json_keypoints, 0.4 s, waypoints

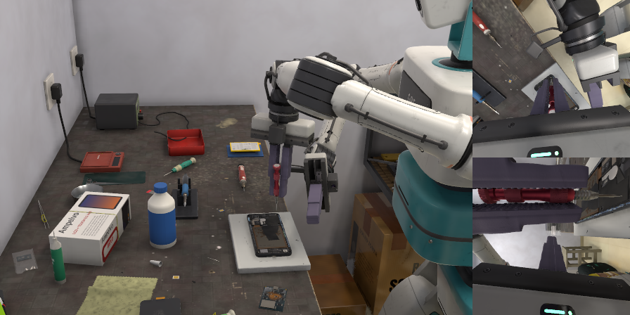R 311 -3 87, 15 99 -6, -16 -3 -99, 0. L 378 -124 83, 3 7 -100, -93 37 0, 11. Base. Camera 432 973 646, 3 -91 -41, -100 -4 1
{"right": {"points": [292.9, -121.0, 93.3, 312.4, -2.2, 96.5, 309.2, -2.8, 76.7]}, "left": {"points": [374.5, -132.5, 202.7, 363.5, -118.3, 83.1, 392.5, -129.9, 83.1]}, "base": [0.0, 0.0, 0.000]}

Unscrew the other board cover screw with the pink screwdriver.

{"right": {"points": [293.0, -121.1, 92.9, 312.5, -2.3, 96.1, 309.3, -2.9, 76.2]}, "left": {"points": [357.7, -129.2, 207.5, 360.6, -115.8, 87.9, 369.6, -133.7, 87.8]}}
